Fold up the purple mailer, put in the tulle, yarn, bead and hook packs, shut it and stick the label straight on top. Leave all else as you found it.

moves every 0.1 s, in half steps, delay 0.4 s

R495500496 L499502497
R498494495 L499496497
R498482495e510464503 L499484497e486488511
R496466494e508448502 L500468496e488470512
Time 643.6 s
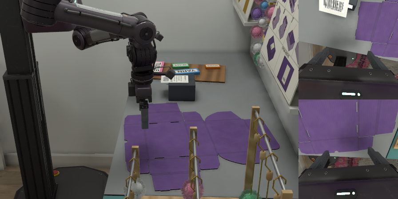C526 R490655540500600500509500400110e426561514 L483657634500600500509500400110e422635687

R495500496e513468504 L499500497e484498515
Re512500503 L496520498e485526513
Le489524510
hold
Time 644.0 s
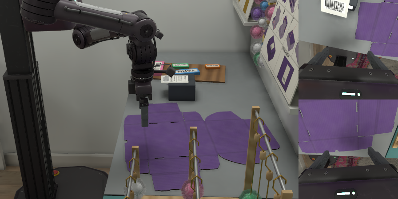C526 R490652540500600500509500400110e426560514 L483654634500600500509500400110e422634687

hold
hold
L501502498501500498500
L512500494501500494500
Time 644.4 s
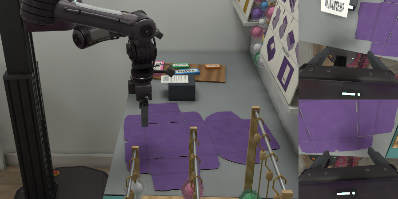C526 R490653540500600500509500400110e425560514 L483655634500600500509500400110e422634687

L527494491502500486500
L542486487503500475500e508500524
L555478482501502465500e515498529
L568470475499504460500e527494537
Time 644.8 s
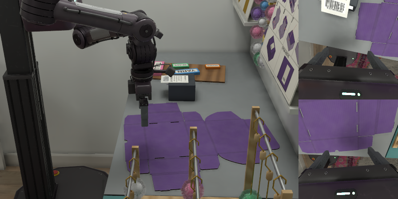C526 R490653540500600500509500400110e425560514 L484655634501600500509500400110e422634688

L576464467497506454500e536490544
L576456457493508450500e543486549
L572452448489514448500e547480556
L561452443486520451500e548472561
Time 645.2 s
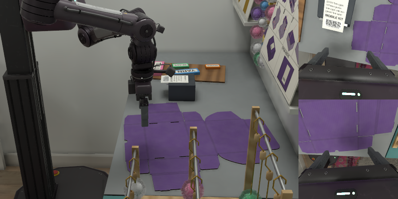C526 R490653540500600500509500400110e426560514 L494651631523597502508500400110e428632690

L546460440482524458500e550464566
L529472443482528467500e550456571
L515490454485532480500e547448573
L504510473488532492500e545440577
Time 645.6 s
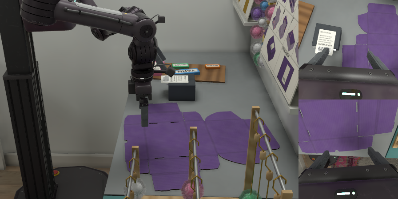C526 R490653540500600500509500400110e425560514 L511641622557582493498493400110e441627697

L496528498493528505500e542432580
L491544529500522518500e535424579
L488552558507514528500e529418578
L490552586513502533500e523416577
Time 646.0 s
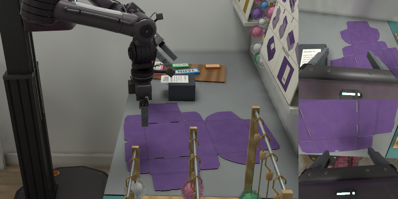C526 R490653540500600500509500400110e425560514 L517636612569566471475484404110e456615707

L491546607516492536500e516414574
L490538622518484537500e506416571
L488526627520476536500e498422568
L487512625519472534500e492430558
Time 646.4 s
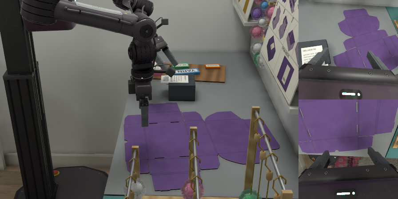C526 R490653540499600500509500400110e425560514 L515645622555575464465482408110e466599718

L487502616519470529500e487442554
L485496601517470524500e484448552
L485494582515474520500e483460545
L488492558511480514500e482470542
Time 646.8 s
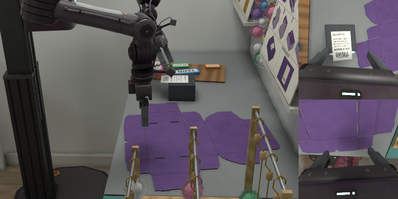C526 R490653540499600500509500400110e425560514 L514652649537591481482487402110e470581727

L491496538507486508500
L495498515505494504500
hold
hold
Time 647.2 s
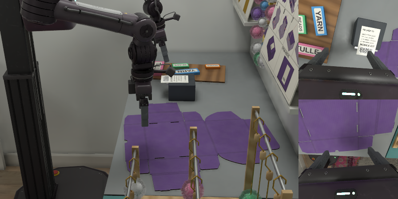C526 R490653540499600500509500400110e425560514 L512651670523597498504497400110e470570732

R495500493
hold
hold
hold
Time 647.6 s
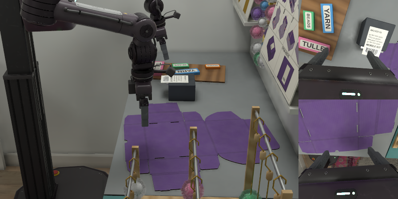C526 R490653540500600500509500400110e425561514 L511650674521598502509500400110e470567733

L498502495
hold
L498502495
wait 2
L499500497
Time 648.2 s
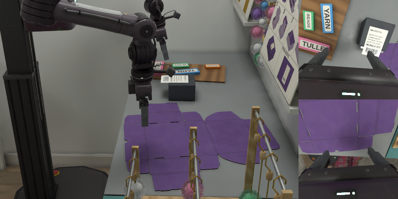C526 R490653540500600500509500400110e425561514 L511650674521598502509500400110e470568733

R495490493e513462504 L499492497e483490530
R495474493e513446504 L499476497e483474530
R496458494e512438503 L499460497e483462530
R495450493e508442502 L497452496e483456532
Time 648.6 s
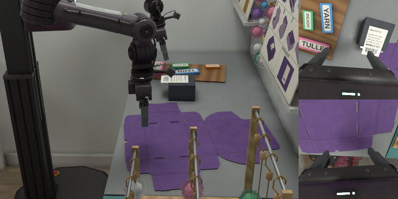C526 R490654540499600500509500400110e425561514 L511651673521598502509500400110e470568733

R495448493e508440502 L497450496e483454532
R495452493e512432503 L499454497e483456530
R493460492e516426503 L499460497e483460530
R495470491e520420505 L500472496e483464530
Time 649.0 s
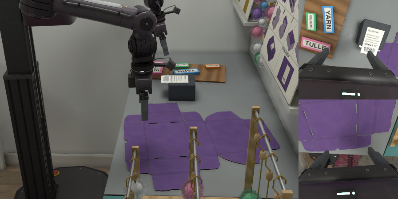C526 R490647540499600500509500400110e425556514 L511644673521598502509500400110e470562733

R495486493e520442505 L500488496
hold
hold
hold
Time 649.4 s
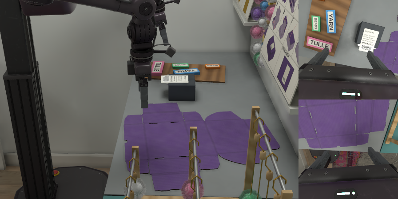C526 R490637540500600500509500400110e424547513 L511634673521598502509500400110e470552733

hold
R495498493
hold
R495502493
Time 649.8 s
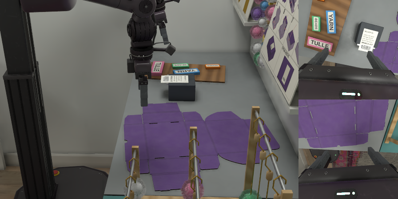C526 R490636540499600500509500400110e425543514 L511633673521598502509500400110e470550733

R492506494503498499500
R488510497503496499500
R487514500503494499500e511478505
R484518506504494500500e515464505
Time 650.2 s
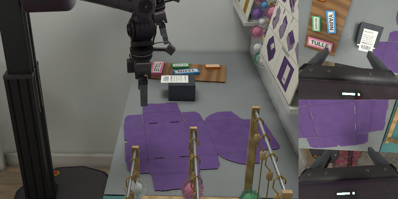C526 R490636540499600500509500400110e425544514 L511633673521598502509500400110e470550733

R484522510505492498500e511468505
R485526517509490495500
R486528524510488494500
R486532533510484494500e491534500
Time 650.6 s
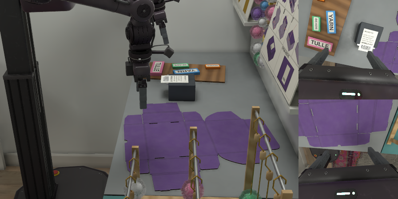C526 R489638541499600501512502401110e424546513 L511633673521598502509500400110e470550733

R487536545512482494500
R493534556512480493500e500556504
R495532566512476493500e514534507
R498534579513472491500e518556513
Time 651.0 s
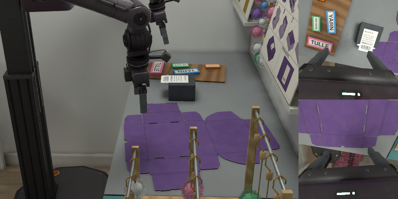C526 R488645547502600507521507402110e424544513 L511633673521598502509500400110e470550733

R501532591513470491500e523570518
R502526594511468490500e531562519
R503522599512464488500e540558524
R503516601511462487500e549552528
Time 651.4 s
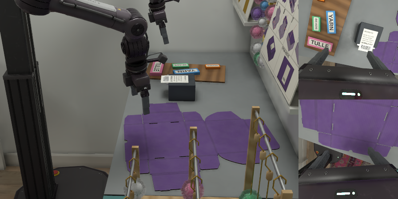C526 R487652561505598517537514408110e423553514 L511633673521598502509500400110e470550733

R501512600509462486500e556546531
R500508598507460486500e561542534
R498504592504458487500e567536536
R496500582501458485500e570528540
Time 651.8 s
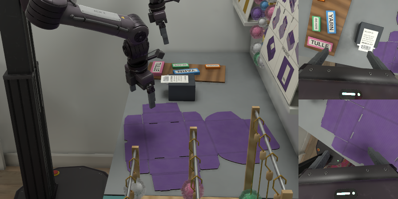C526 R489657583507596527561517423110e428563517 L511633673521598502509500400110e470550733

R493500574499460484500e570520543
R491500565499460484500e570512543
R492500554497462483500e569506542
R493500543494464484500e570502544
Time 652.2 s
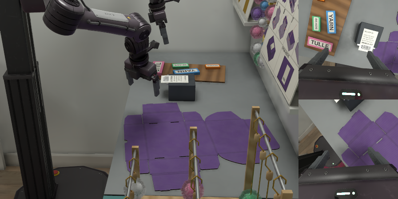C526 R489658602508594532581513443110e438569521 L511633673521598502509500400110e470550733

R493500534494466486500e567498545
R493500523493470488500e562494546
R495502515493474488500e559492544
R497504510494476488500e554492544
